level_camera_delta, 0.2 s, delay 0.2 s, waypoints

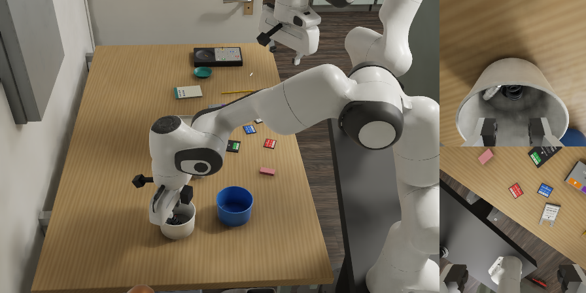R 194 721 1248, -5 99 -9, -64 4 77, 80. L -111 974 882, 1 100 0, 34 -1 94, 27. Camera 1930, 1 65 76, 100 -1 0

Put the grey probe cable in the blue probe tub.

R501500500 L500540501499500501500
